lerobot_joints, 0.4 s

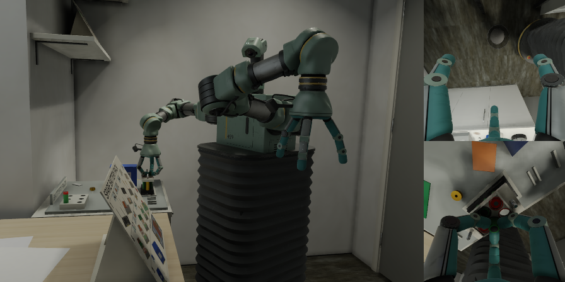R joints 88 98 -104 136 -130 95 15, 246 -434 90, -1 0 -100, -100 8 1, 13, tips 0 -15 132, 13 7 132, -12 7 131. L joints 100 1 65 106 17 143 102, 330 500 334, 0 0 -100, 0 -100 0, 142, tips 0 82 147, 71 -41 147, -71 -41 147. Torso joints 320. Base. Camera 971 996 470, -59 -79 -13, -80 60 3
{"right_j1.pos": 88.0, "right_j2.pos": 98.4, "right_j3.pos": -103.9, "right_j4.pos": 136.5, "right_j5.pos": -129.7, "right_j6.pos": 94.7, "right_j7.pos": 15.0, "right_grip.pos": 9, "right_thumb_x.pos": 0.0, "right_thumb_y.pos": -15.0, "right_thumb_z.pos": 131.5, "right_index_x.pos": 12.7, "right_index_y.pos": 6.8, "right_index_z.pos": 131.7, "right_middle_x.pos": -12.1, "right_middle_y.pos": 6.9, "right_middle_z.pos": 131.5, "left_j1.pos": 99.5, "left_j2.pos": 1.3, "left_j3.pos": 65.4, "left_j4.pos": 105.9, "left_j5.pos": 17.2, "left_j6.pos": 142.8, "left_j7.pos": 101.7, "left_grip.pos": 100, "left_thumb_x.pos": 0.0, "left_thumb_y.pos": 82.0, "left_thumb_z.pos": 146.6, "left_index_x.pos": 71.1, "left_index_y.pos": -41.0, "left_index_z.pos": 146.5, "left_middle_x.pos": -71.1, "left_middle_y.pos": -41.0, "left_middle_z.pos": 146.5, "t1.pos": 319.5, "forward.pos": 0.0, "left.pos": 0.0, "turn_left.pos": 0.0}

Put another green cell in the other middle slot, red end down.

{"right_j1.pos": 87.9, "right_j2.pos": 98.4, "right_j3.pos": -103.9, "right_j4.pos": 136.5, "right_j5.pos": -129.7, "right_j6.pos": 94.5, "right_j7.pos": 15.2, "right_grip.pos": 12, "right_thumb_x.pos": 0.0, "right_thumb_y.pos": -17.3, "right_thumb_z.pos": 131.7, "right_index_x.pos": 15.0, "right_index_y.pos": 7.5, "right_index_z.pos": 131.8, "right_middle_x.pos": -14.2, "right_middle_y.pos": 7.6, "right_middle_z.pos": 131.5, "left_j1.pos": 99.5, "left_j2.pos": 1.3, "left_j3.pos": 65.4, "left_j4.pos": 105.9, "left_j5.pos": 17.2, "left_j6.pos": 142.8, "left_j7.pos": 101.7, "left_grip.pos": 100, "left_thumb_x.pos": 0.0, "left_thumb_y.pos": 82.0, "left_thumb_z.pos": 146.6, "left_index_x.pos": 71.1, "left_index_y.pos": -41.0, "left_index_z.pos": 146.5, "left_middle_x.pos": -71.1, "left_middle_y.pos": -41.0, "left_middle_z.pos": 146.5, "t1.pos": 319.6, "forward.pos": 0.0, "left.pos": 0.0, "turn_left.pos": 0.0}
